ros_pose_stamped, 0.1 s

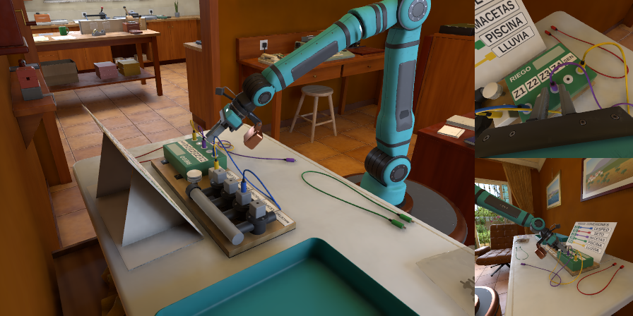R 789 -25 108, 71 -11 -69, -16 -99 0, 20. Camera 980 999 558, -24 -86 -46, -96 27 -1
pose: {position: {x: 0.7891, y: -0.0251, z: 0.1080}, orientation: {x: 0.917, y: -0.074, z: 0.391, w: 0.031}}
gripper: {position: 0.0203}

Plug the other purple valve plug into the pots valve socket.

pose: {position: {x: 0.7551, y: -0.0193, z: 0.1442}, orientation: {x: 0.939, y: -0.089, z: 0.331, w: 0.018}}
